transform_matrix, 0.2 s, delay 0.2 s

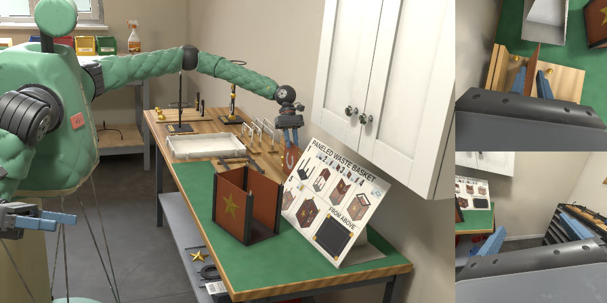R 346 -626 341, 100 3 -7, 6 -90 42, 110. L 877 363 178, 20 -50 -85, -93 -38 0, 23. Camera 726 -1423 846, -6 93 -37, 100 8 5
right matrix: 0.053 0.057 0.997 0.346 0.425 -0.905 0.030 -0.626 0.904 0.422 -0.072 0.341; gripper: 0.110
left matrix: 0.319 -0.926 0.199 0.877 -0.783 -0.376 -0.496 0.363 0.534 0.002 -0.845 0.178; gripper: 0.023

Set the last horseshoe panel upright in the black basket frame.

right matrix: 0.053 0.058 0.997 0.346 0.426 -0.904 0.030 -0.627 0.903 0.423 -0.072 0.341
left matrix: 0.320 -0.926 0.200 0.877 -0.783 -0.377 -0.495 0.364 0.534 0.002 -0.846 0.181; gripper: 0.000
